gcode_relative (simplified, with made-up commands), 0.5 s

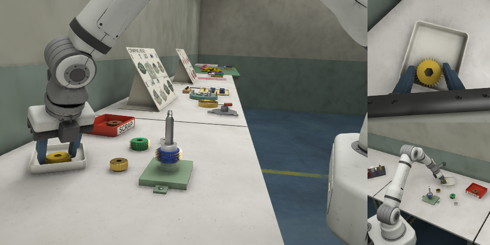R 687 241 30, 44 -15 -88, -34 -94 0, 52. Camera 196 607 254, 45 -86 -25, -88 -47 4

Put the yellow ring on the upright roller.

G91 G1 X-22.0 Y-9.6 Z72.7 A0.0 B0.0 C3.6 S48.7
